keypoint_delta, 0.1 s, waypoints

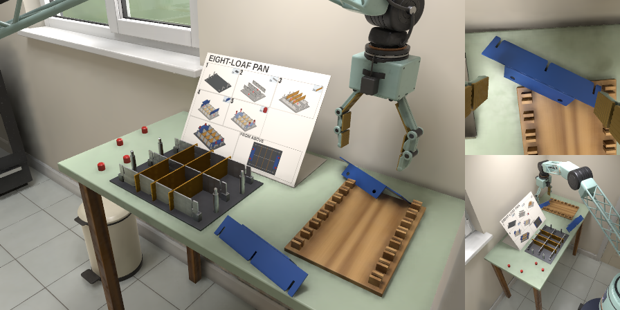R 339 437 820, 5 100 2, 64 -1 -76, 150. Base. Camera 542, 0 47 88, 100 1 0

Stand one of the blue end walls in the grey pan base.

R493517508523505506472497470 B500500500
